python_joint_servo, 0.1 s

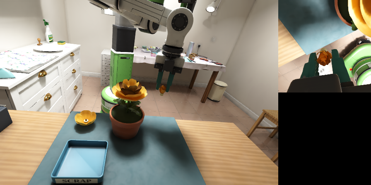R joints 70 103 -96 122 98 -78 90, 773 -147 198, 0 0 -100, -64 -77 0, 27. Torso joints 404. Camera 1136 -459 410, -76 44 -47, 43 89 14
arm.servo_j([1.223, 1.799, -1.676, 2.123, 1.714, -1.368, 1.564])
arm.gripper.move(0.027)
torso.move(0.404)

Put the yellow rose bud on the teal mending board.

arm.servo_j([1.167, 1.732, -1.769, 2.149, 1.599, -1.321, 1.654])
arm.gripper.move(0.021)
